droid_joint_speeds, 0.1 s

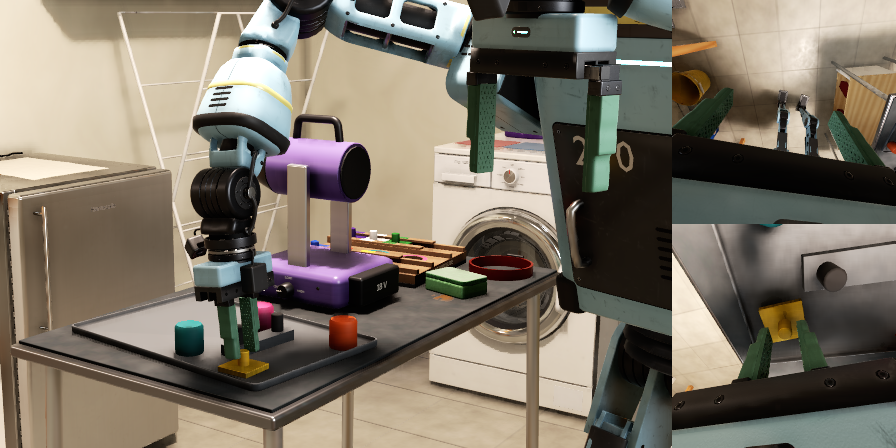R joints -48 142 12 98 -49 30 89, 436 -373 38, -3 11 -99, -95 -31 0, 30. L joints 110 33 -69 83 -89 114 -130, 526 214 361, 1 0 -100, 0 -100 0, 110. Torso joints 484. Base. Camera 1165 781 483, -60 -78 -20, -79 61 0

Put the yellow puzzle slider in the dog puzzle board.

[-0.10, -0.09, 0.11, -0.04, -0.18, 0.04, 0.10, 0.73, -0.01, -0.01, -0.01, 0.00, 0.00, 0.00, 0.01, 0.00, 0.003, 0.000, 0.000, 0.00]
